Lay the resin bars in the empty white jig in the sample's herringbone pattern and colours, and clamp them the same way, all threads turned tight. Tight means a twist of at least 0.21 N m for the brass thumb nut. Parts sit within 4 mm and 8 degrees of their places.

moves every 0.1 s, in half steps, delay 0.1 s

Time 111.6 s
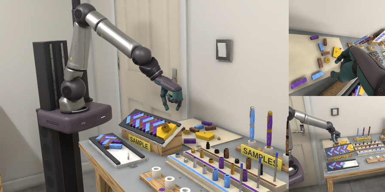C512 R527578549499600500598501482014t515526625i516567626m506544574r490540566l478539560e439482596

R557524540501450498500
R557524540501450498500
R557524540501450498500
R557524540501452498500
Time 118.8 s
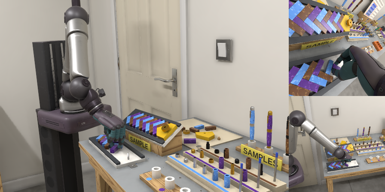C512 R471599508500600500594500466003t515534624i516559626m506545562r490543556l478542551e431485576

R504500517t500503499i500497499
R500502509t500499500i500501500
Rt500497500i500503500
Rt500495500i499505500
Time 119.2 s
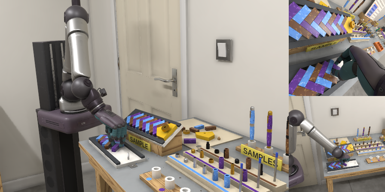C512 R471599511500600500594500467005t515533625i515561626m506545562r490543556l478542551e430485577

Rm500499505r500498504l500499502
Rm500499504l501498505
Rm500499507r500498507l500499503
Ri500499500m500500505r500500504l500500502
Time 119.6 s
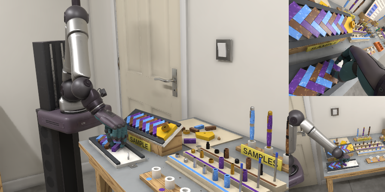C512 R471599511500600500594500467011t515529624i515566626m506544566r490541560l478540555e430485576

R499482502i500499499m500500503r500500504l500500502
R499456502m500500502
R514432508500496500500m500500502r500500502l500500502
R538422519500488500500m500500502r500500502l500500502
